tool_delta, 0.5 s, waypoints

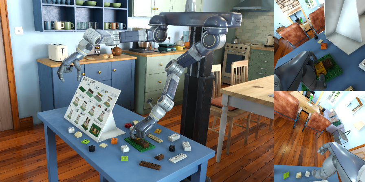R -322 302 1215, 0 100 0, -96 0 -29, 60, tips 15 10 124, 24 84 125, 6 84 125, -10 40 67, -21 39 60. L 32 618 1213, -13 98 17, 84 2 54, 26, tips 18 -19 108, 17 -76 107, 7 -45 63, -10 -43 56, -22 -41 51. Base. Camera 641, 1 28 96, 100 -3 0

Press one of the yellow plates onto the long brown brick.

R499499499500500500501t500500500i500501500m500500500l500500500 L500500500500500500503t499503500i499497502m500500500r500500500l500500500 B500500500
